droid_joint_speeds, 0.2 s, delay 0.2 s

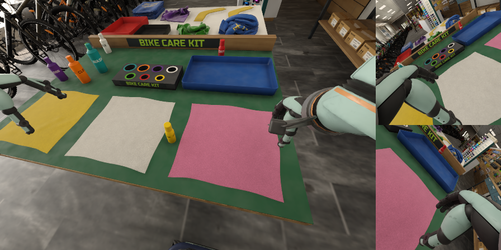R joints 121 71 -81 134 -141 99 -117, 501 -118 74, 0 0 -100, 100 0 0, 60, tips 13 3 105, 18 75 105, 4 76 105. L joints -6 79 68 128 129 -105 70, 413 391 154, 5 -23 -97, -100 -4 -4, 81, tips 13 10 103, 18 -89 104, 3 -90 105. Torso joints 81. Base. Camera 271 22 359, 58 20 -79, 21 -97 -8

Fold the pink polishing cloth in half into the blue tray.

[0.02, 0.01, 0.01, 0.01, 0.01, 0.01, -0.01, 0.25, 0.000, 0.000, 0.000, 0.000, 0.000, 0.000, 0.000, 0.000, 0.000, 1.11, -0.02, -1.07, 0.00, -0.18, -0.01, 0.38, 0.00, 0.000, 0.000, 0.000, 0.000, 0.000, 0.000, 0.000, 0.000, 0.000, -0.003, 0.000, 0.000, 0.00]
